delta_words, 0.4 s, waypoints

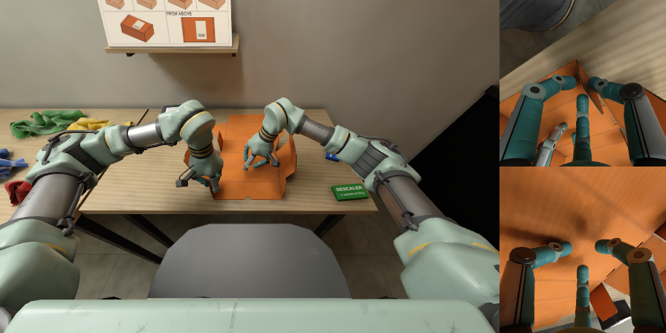R 0 494 426, -37 93 1, -93 -37 0, 36, tips 0 -24 145, 23 14 147, -23 13 146. L -122 455 308, 0 100 0, -100 0 0, 20, tips 0 17 147, 16 -9 146, -16 -9 147. Base. Head 0 50. Camera 518, 0 77 64, 100 0 0

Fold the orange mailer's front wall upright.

R right 1 down 15 near 2 tipnear 1 open 19t500471506i500500500m499500500 L left 2 down 8 away 1 close 14t500492500i494504500m507504500 B500500500
